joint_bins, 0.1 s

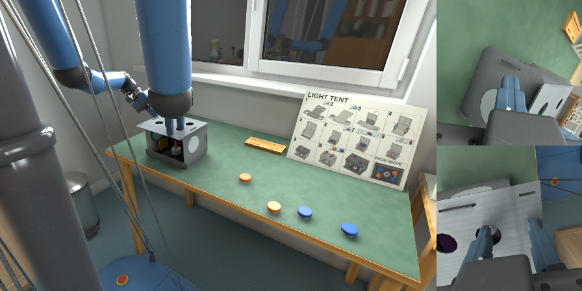R joints -41 7 91 1 -100 131, 374 49 161, -3 0 -100, -100 -1 3, 48. L joints 27 8 72 45 -88 -12, 486 250 129, 25 -66 -71, 25 -66 71, 0. Torso joints 797. Base. Camera -240 -523 528, 75 47 -47, 53 -84 2

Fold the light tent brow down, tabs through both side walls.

128 128 127 128 128 128 129 128 128 128 128 128 128 0 128 128 128 128
